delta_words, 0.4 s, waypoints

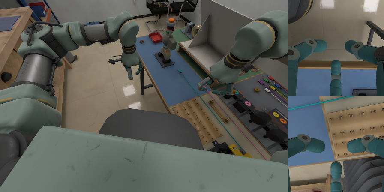R 297 366 257, 2 100 1, -33 2 -94, 37, tips 0 -27 132, 23 13 133, -23 13 133. L -66 412 395, 0 100 0, -79 0 62, 33, tips 0 24 146, 21 -12 146, -22 -13 147. Base. Camera 515, 0 86 51, 100 0 0

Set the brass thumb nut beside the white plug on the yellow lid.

R right 149 down 25 away 30 tipaway 2 cw 18 tipright 3 close 1t500501500i500499500m500500500 L right 0 tipaway 0 close 1t500500500i500500500m501500500 B500500500
